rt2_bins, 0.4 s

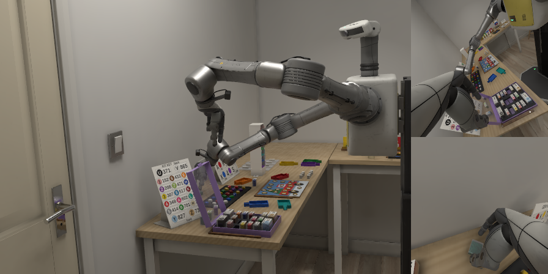R 813 -90 48, 19 18 -96, 66 -75 -1, 29, tips 13 20 134, 16 82 136, 7 47 80, -11 43 71. L 524 392 347, 1 -1 -100, -7 100 -1, 23, tips 14 -23 134, 16 -79 135, 7 -47 80, -11 -43 71. Base. Camera -16 1855 609, 37 -92 -16, -93 -36 -6

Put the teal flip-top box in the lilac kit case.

0 128 127 128 128 128 128 184 128 128 128 128 128 128 128 128 128 128 128 128 128 127 129 128 128 128 197 128 128 128 128 128 128 128 128 128 128 128 128 128 128 128
